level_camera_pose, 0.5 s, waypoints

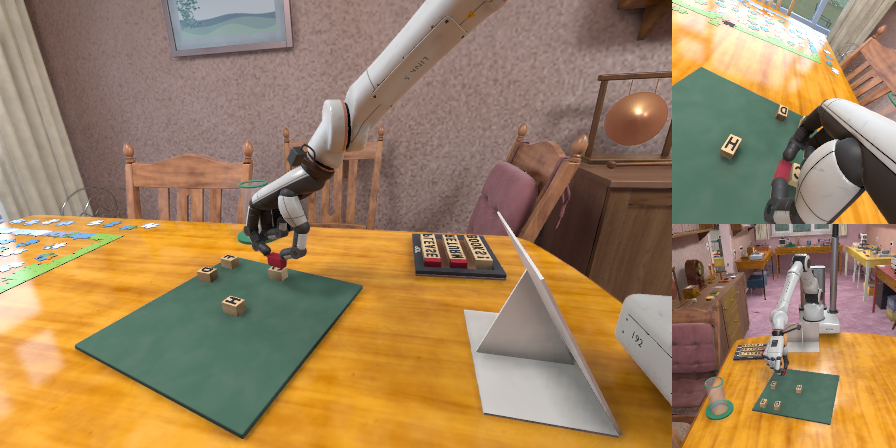R -133 289 596, -8 98 -16, -86 1 52, 15, tips 25 40 155, 25 90 157, 9 62 93, -14 58 83, -30 58 75. Base. Camera 376, -1 35 94, 100 4 0
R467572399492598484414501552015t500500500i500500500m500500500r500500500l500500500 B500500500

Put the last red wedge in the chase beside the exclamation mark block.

R504572404496598482411505546000t501516493i503484493m500501496r499502497l500502497
